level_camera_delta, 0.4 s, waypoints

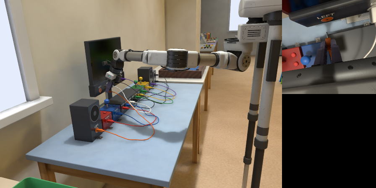R -212 342 1241, -41 90 14, 34 0 94, 11. Base. Camera 500, -2 29 96, 100 6 0

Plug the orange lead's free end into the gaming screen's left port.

R486498513501501500489 B500501500
